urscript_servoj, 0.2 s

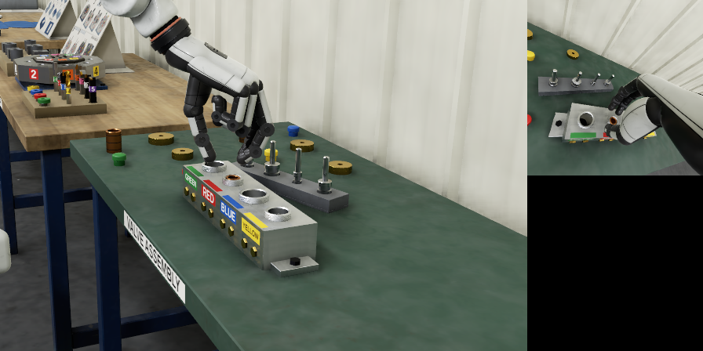R joints 55 -5 116 1 36 -24, 407 -416 956, 2 -2 -100, 69 -72 3, 33, tips 21 39 177, 34 93 178, 9 93 178, -14 60 82, -31 57 75. Torso joints 378. Base. Camera -371 -1202 1275, 71 64 -31, 68 -73 3
servoj([0.9531, -0.0922, 2.0301, 0.0174, 0.6273, -0.4238])
rq_move(193)
set_thumb([0.021, 0.039, 0.177])
set_index([0.034, 0.093, 0.178])
set_middle([0.009, 0.093, 0.178])
set_ring([-0.014, 0.060, 0.082])
set_little([-0.031, 0.057, 0.075])
set_torso([0.378])
set_base([0.000, 0.000, 0.0000])

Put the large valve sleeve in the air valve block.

servoj([0.8615, -0.1721, 2.0926, -0.0961, 0.6392, -0.2609])
rq_move(165)
set_thumb([0.021, 0.031, 0.177])
set_index([0.034, 0.101, 0.178])
set_middle([0.009, 0.101, 0.178])
set_ring([-0.014, 0.057, 0.091])
set_little([-0.030, 0.057, 0.080])
set_base([0.000, 0.000, -0.0001])
